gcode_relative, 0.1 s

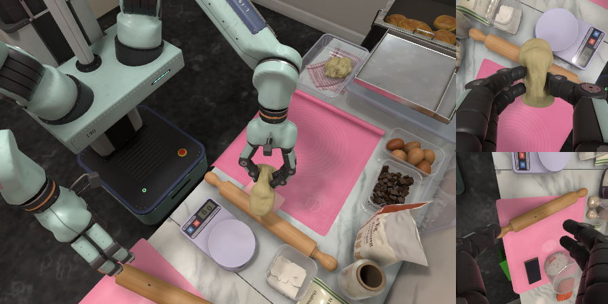R 566 -355 236, 33 5 -94, 94 -15 32, 100, tips 0 -62 176, 15 60 178, -15 60 178. L 730 1 185, 21 -27 -94, -87 -50 -5, 23, tips 0 26 176, 15 -18 177, -15 -20 178. Camera 871 -312 852, -34 39 -85, 78 62 -2

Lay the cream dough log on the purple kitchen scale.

T1 G91 G1 X0.0 Y0.0 Z0.0 A0.0 B0.0 C0.0 S100.5
T2 G91 G1 X0.5 Y-22.7 Z-1.4 A0.0 B-0.5 C3.3 S7.3
